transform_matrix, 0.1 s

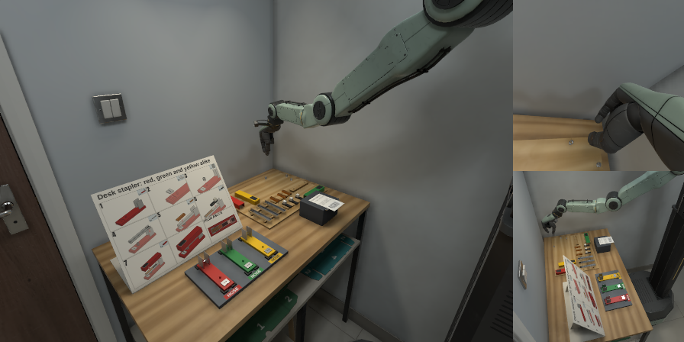R 823 -262 948, 1 -1 -100, 87 -49 1, 11, tips 19 34 149, 21 77 150, 8 52 89, -13 48 80. Base. Camera -30 630 1383, 66 -63 -41, -70 -71 -2
matrix: 0.491 0.871 0.011 0.823 0.871 -0.491 -0.009 -0.262 -0.002 0.014 -1.000 0.948; gripper: 0.011; thumb: 0.019 0.034 0.149; index: 0.021 0.077 0.150; middle: 0.008 0.052 0.089; ring: -0.013 0.048 0.080
base: 0.000 0.000 0.000

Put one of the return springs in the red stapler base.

matrix: 0.492 0.871 0.011 0.823 0.871 -0.492 -0.008 -0.262 -0.002 0.013 -1.000 0.930; thumb: 0.020 0.035 0.148; index: 0.021 0.078 0.150; middle: 0.008 0.052 0.090; ring: -0.013 0.048 0.079
